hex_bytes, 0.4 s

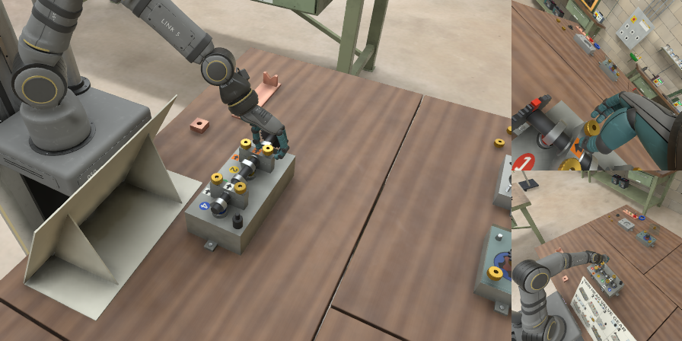R 33 656 731, 2 100 2, 88 -1 -47, 37, tips 13 13 105, 18 62 106, 3 63 106. Base. Camera 1635, 0 70 71, 100 0 0

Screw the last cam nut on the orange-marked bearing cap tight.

7FE8597EC8177B18008BE80080F800800800800800800800800800800
